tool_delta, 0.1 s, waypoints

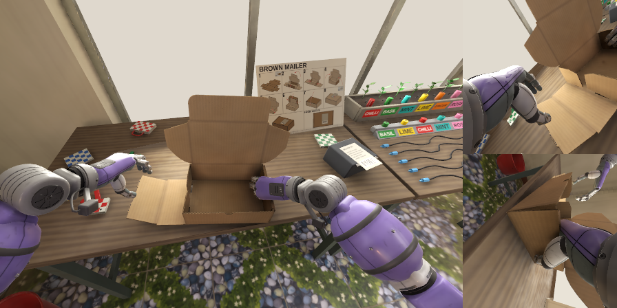R 108 502 350, 0 72 70, -100 3 -3, 6, tips 15 39 122, 21 60 125, 4 60 124, -13 59 121. L -256 415 308, 11 97 23, -32 25 -91, 59, tips 15 -10 124, 21 -84 126, 4 -84 125, -12 -85 121. Base. Head -1 45. Camera 531, 0 71 71, 100 0 0

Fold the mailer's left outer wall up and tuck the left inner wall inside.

R504500505499499500495t502508496i500494498m500499500r500498499 L471522497497499498499t500500500i500500500m500500500r500500500 B500500500 E503500
